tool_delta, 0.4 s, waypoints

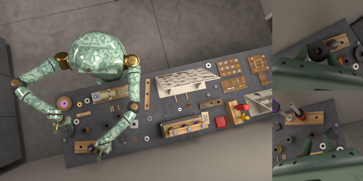R -479 1203 -133, 13 84 -52, -97 0 -23, 40. L -247 1225 -297, -26 85 -47, -88 0 48, 57. Base. Camera 1405, 1 99 12, 100 -1 0

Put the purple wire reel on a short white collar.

R500500500 L473500543500500500490 B500500500
